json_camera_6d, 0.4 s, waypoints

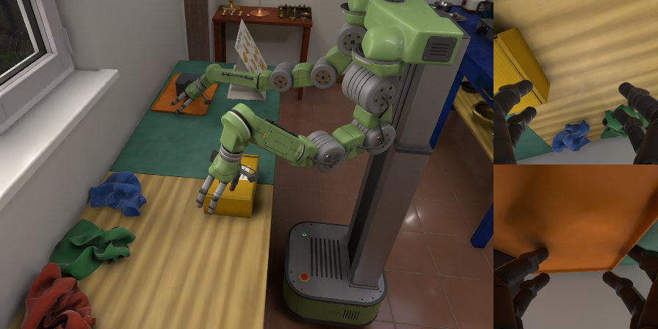R -317 -295 1729, -71 39 58, -29 59 -75, 90, tips 18 -39 146, 18 67 144, -18 42 147, -18 -42 147. L -84 86 1027, -28 73 62, -45 48 -76, 101, tips 18 58 146, 18 -58 146, -18 -58 146, -18 58 146. Base. Camera 877, 2 -78 -62
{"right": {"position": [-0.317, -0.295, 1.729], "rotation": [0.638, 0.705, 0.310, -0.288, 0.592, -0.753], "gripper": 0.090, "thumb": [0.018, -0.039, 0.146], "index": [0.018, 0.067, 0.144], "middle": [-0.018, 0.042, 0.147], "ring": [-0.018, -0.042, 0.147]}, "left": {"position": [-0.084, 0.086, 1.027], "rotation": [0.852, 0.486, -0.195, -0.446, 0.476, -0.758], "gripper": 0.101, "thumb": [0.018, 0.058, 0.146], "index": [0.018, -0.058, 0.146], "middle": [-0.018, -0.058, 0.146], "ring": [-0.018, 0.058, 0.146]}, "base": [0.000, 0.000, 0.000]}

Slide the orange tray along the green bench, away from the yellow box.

{"right": {"position": [-0.311, -0.327, 1.775], "rotation": [0.643, 0.700, 0.311, -0.275, 0.589, -0.760], "gripper": 0.075, "thumb": [0.018, -0.041, 0.146], "index": [0.018, 0.052, 0.147], "middle": [-0.018, 0.041, 0.147], "ring": [-0.018, -0.041, 0.147]}, "left": {"position": [-0.083, 0.085, 1.027], "rotation": [0.852, 0.484, -0.198, -0.445, 0.473, -0.760], "gripper": 0.101, "thumb": [0.018, 0.058, 0.146], "index": [0.018, -0.060, 0.146], "middle": [-0.018, -0.058, 0.146], "ring": [-0.018, 0.058, 0.146]}, "base": [0.000, 0.000, 0.000]}
